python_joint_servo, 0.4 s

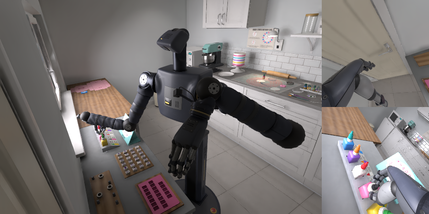R joints 24 13 53 81 -51 -113 95, 288 -607 105, 0 0 -100, -96 -28 0, 23, tips 15 26 124, 24 64 125, 6 63 125, -10 43 56, -22 42 50. L joints 71 71 -37 122 76 -97 42, 465 325 474, 0 0 -100, -100 0 0, 96, tips 15 12 123, 21 -106 124, 4 -106 125, -13 -107 122, -28 -104 102. Torso joints 802. Base. Camera 809 578 860, -64 -63 -44, -67 74 -7
right.servo_j([0.417, 0.221, 0.917, 1.417, -0.884, -1.967, 1.655])
right.gripper.move(0.023)
right.move_thumb(0.015, 0.026, 0.124)
right.move_index(0.024, 0.064, 0.125)
right.move_middle(0.006, 0.063, 0.125)
right.move_ring(-0.010, 0.043, 0.056)
right.move_little(-0.022, 0.042, 0.050)
left.servo_j([1.235, 1.236, -0.645, 2.131, 1.320, -1.693, 0.740])
left.gripper.move(0.096)
left.move_thumb(0.015, 0.012, 0.123)
left.move_index(0.021, -0.106, 0.124)
left.move_middle(0.004, -0.106, 0.125)
left.move_ring(-0.013, -0.107, 0.122)
left.move_little(-0.028, -0.104, 0.102)
torso.move(0.802)
base.move(0.000, 0.000, 0.000)

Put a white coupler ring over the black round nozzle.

right.servo_j([0.259, 0.172, 0.845, 1.618, -0.755, -1.826, 1.330])
right.gripper.move(0.032)
right.move_thumb(0.015, 0.022, 0.124)
right.move_index(0.024, 0.070, 0.125)
right.move_middle(0.006, 0.069, 0.125)
right.move_ring(-0.010, 0.043, 0.055)
right.move_little(-0.021, 0.042, 0.050)
left.servo_j([1.234, 1.239, -0.643, 2.133, 1.322, -1.692, 0.740])
